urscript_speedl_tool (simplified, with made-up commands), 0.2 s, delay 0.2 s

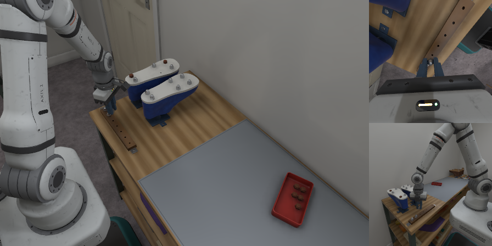R -274 732 758, 0 100 0, -31 0 -95, 16. Base. Camera 810, 1 73 69, 100 -2 0

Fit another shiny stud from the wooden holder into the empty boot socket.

speedl(in_tool([0.053, -0.065, -0.145, 0.00, -0.01, -0.68]), a=5)
rq_move(255)
set_base([0.000, 0.000, 0.00])
